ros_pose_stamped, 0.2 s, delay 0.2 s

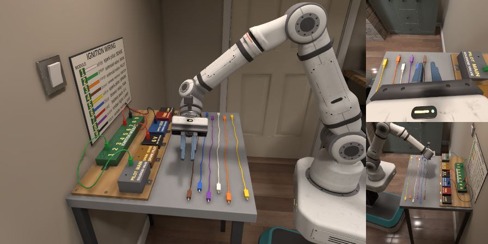R 500 258 941, -21 75 -62, 94 33 7, 19. Base. Camera 279 785 1350, 36 -81 -46, -92 -39 -4
pose: {position: {x: 0.5001, y: 0.2584, z: 0.9412}, orientation: {x: -0.508, y: -0.744, z: -0.278, w: 0.334}}
gripper: {position: 0.0185}
base: {forward: 0.0000, left: 0.0000, turn_left: 0.000}

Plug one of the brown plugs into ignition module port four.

pose: {position: {x: 0.4866, y: 0.2705, z: 0.9028}, orientation: {x: -0.537, y: -0.706, z: -0.285, w: 0.363}}
base: {forward: 0.0001, left: 0.0000, turn_left: 0.000}
